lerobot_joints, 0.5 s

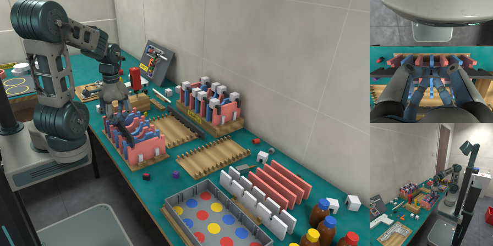R joints 82 -118 -5 134 1 52 -8, 294 -13 147, 1 0 -100, 72 70 0, 15, tips 0 -17 155, 16 0 156, 0 17 156, -17 0 155. Torso joints 531. Base. Camera -9 -923 699, 48 70 -53, 83 -56 1
{"j1.pos": 81.7, "j2.pos": -118.0, "j3.pos": -5.4, "j4.pos": 133.7, "j5.pos": 0.6, "j6.pos": 51.5, "j7.pos": -8.4, "grip.pos": 9, "thumb_x.pos": 0.0, "thumb_y.pos": -16.7, "thumb_z.pos": 155.4, "index_x.pos": 15.9, "index_y.pos": 0.0, "index_z.pos": 156.0, "middle_x.pos": 0.0, "middle_y.pos": 17.4, "middle_z.pos": 156.0, "ring_x.pos": -17.3, "ring_y.pos": 0.0, "ring_z.pos": 155.5, "t1.pos": 531.5, "forward.pos": 0.0, "left.pos": 0.0, "turn_left.pos": 0.0}

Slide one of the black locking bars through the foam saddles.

{"j1.pos": 82.0, "j2.pos": -118.0, "j3.pos": -4.9, "j4.pos": 134.0, "j5.pos": 0.0, "j6.pos": 50.9, "j7.pos": -8.4, "grip.pos": 0, "thumb_x.pos": 0.0, "thumb_y.pos": -15.3, "thumb_z.pos": 155.0, "index_x.pos": 10.5, "index_y.pos": 0.0, "index_z.pos": 153.4, "middle_x.pos": 0.0, "middle_y.pos": 12.1, "middle_z.pos": 153.5, "ring_x.pos": -13.7, "ring_y.pos": 0.0, "ring_z.pos": 153.9, "t1.pos": 531.5, "forward.pos": 0.0, "left.pos": 0.0, "turn_left.pos": 0.0}
